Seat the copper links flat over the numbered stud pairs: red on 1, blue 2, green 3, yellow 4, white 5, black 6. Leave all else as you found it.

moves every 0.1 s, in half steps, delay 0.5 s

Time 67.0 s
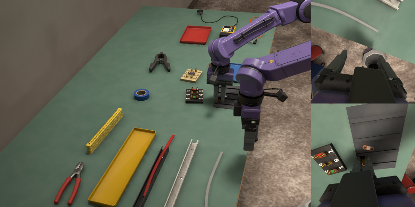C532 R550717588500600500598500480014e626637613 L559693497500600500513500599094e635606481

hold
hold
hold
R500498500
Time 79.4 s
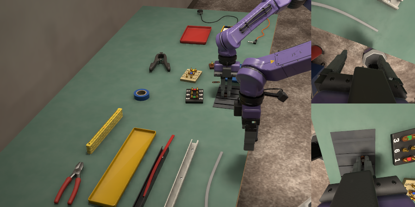C532 R557716596496597476401500516012e629637651 L559693498500600500513500599094e635606481

R500482500
R501484502
hold
hold
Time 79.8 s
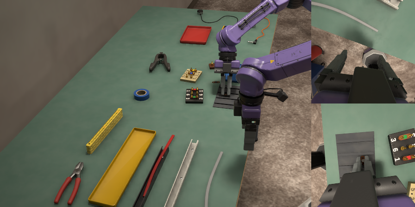C532 R557715597493592461401500516012e631639657 L559693498500600500513500599094e635606481

hold
hold
R501496502502510499500
R500494504504520500500
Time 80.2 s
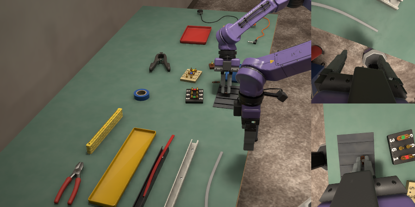C532 R557713597493591460401500516012e631638658 L559693498500600500513500599094e635606481

R501490511510542497500
R502488517513560495500
R502488521517574493500
R502490526516580492500
R503494528515580490500e512440451
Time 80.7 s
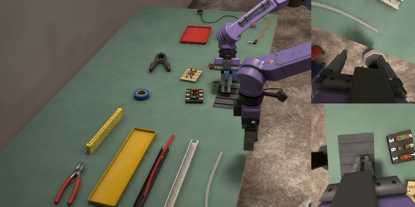C532 R557712597493592461402500518012e632637658 L559693498500600500513500599094e635606481

R502496529514582488500e509450445
R502498529513582486500
R502498529512582485500
R503500528509582484500
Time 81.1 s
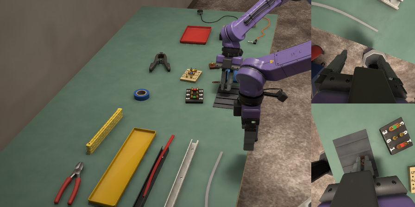C532 R557711599484594471413500549012e634627653 L559693498500600500513500599094e635606481

R503502528507580483500
R503504528504580482500
R502508526503580480500
R502508521501576481500
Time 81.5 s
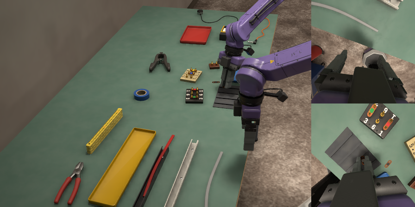C532 R558710604481597487443500582012e635619644 L559693498500600500513500599094e635606481

R501508515501568484500
R500506509499552489500
R501504506498536492500
R502504504500520496500
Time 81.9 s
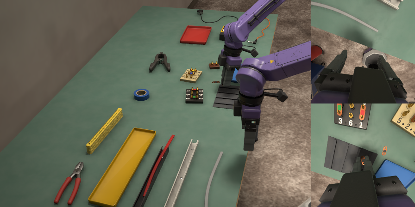C532 R558711608487599498485500599012e635618636 L559693498500600500513500599094e635606481

R501502502
hold
hold
hold
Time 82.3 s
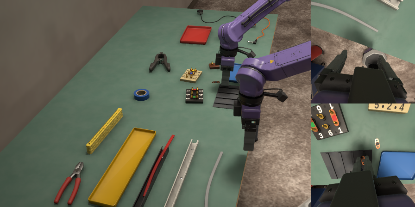C532 R558712611496600501521500598012e633620632 L559693498500600500513500599094e635606481

hold
hold
R499504503
R498510505
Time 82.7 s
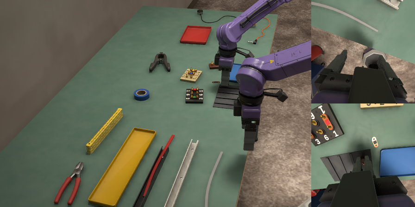C532 R558712611497600502527499596012e633620631 L559693498500600500513500599094e635606481

R498516505
R499518503
R500514500
R500512500
Re498506508
R500504500500500500506
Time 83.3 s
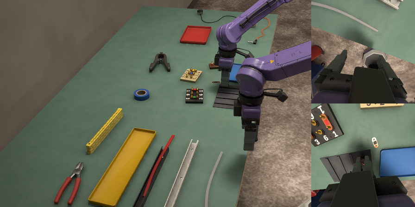C532 R558713612497600502527499596012e632621631 L559693498500600500513500599094e635606481

hold
hold
hold
hold
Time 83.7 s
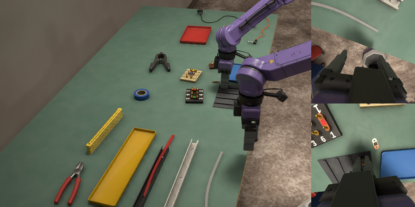C532 R558716612497600502527499596012e632622631 L559693498500600500513500599094e635606481

R498498501501500506500
R496498502504500516500
R495498503509500529500
R496498502511500537500
R496498500511500537500
